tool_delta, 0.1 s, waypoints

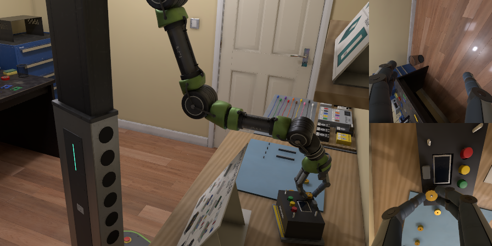R 443 668 949, -1 100 1, -100 -1 3, 18, tips 0 -18 145, 12 17 147, -12 17 146. L -613 702 1833, 5 74 67, -12 67 -73, 126, tips 0 75 145, 12 -74 147, -12 -74 147. Base. Camera 1620, 1 41 91, 100 -3 0

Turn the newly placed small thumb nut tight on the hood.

R501500498500500462504t500497500i500502500m500503500 L500500500499500500500 B500500500
